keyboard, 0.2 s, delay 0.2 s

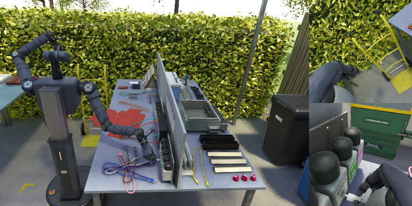R 47 1003 1101, 53 85 4, 8 0 -100, 0, tips 15 36 124, 16 58 125, 7 45 62, -10 43 55, -22 42 50. L -888 492 1928, 0 100 0, 6 0 -100, 96, tips 15 12 123, 21 -106 124, 4 -106 125, -13 -107 122, -28 -104 102. Base. Camera 1081, 2 45 89, 100 -4 0

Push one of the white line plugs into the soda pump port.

R> a5 f1 x1 thumb 1 6 -4 index 2 -6 -5
